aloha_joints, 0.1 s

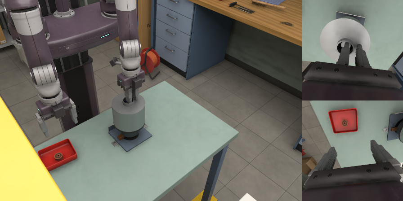R joints 13 23 41 105 1 12 -13, 360 -258 211, -1 1 -100, 1 100 1, 94. L joints -26 28 42 90 0 20 26, 389 29 204, 0 0 -100, 0 100 0, 21. Torso joints 885. Base. Camera 1041 -425 886, -57 49 -66, 64 77 2
[-0.452, 0.491, 0.732, 1.562, 0.002, 0.353, 0.454, 0.22, 0.227, 0.395, 0.716, 1.826, 0.017, 0.215, -0.229, 1.00, 0.885, 0.000, 0.000, 0.000]

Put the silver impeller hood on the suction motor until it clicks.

[-0.452, 0.491, 0.731, 1.562, 0.002, 0.354, 0.453, 0.28, 0.226, 0.398, 0.715, 1.823, 0.016, 0.216, -0.228, 1.00, 0.885, 0.000, 0.000, 0.000]
